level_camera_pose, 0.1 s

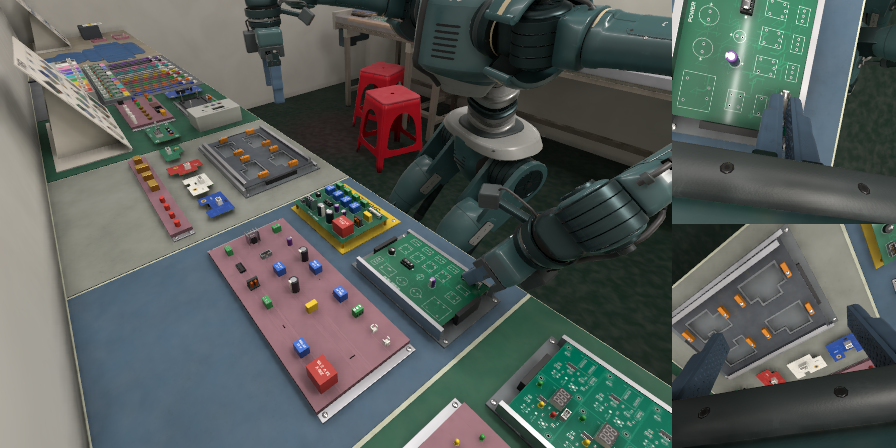R -144 249 782, 0 100 0, 29 0 -96, 110. L 199 412 371, -30 86 41, 80 0 59, 5. Base. Camera 454, -2 63 77, 100 4 0
R464562445500600500529500404110 L550603343470586541580500559005 B500500500

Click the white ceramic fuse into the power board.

L550605343470586541580499559000
